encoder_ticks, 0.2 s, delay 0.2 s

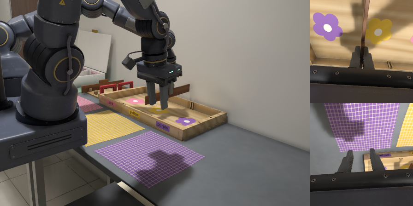R joints -5 -1 -26 134 -28 32 -1, 313 -321 953, 20 0 -98, -1 100 0, 36. L joints -29 73 7 51 -34 60 47, 601 -112 893, 19 0 -98, 0 100 0, 5. Torso joints 532. Base. Camera -217 -819 1192, 68 66 -31, 71 -70 6
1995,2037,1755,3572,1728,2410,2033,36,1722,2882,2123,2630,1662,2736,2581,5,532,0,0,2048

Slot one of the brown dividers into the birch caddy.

1995,2036,1755,3572,1728,2410,2033,36,1697,2950,2118,2557,1664,2744,2593,0,532,0,0,2048
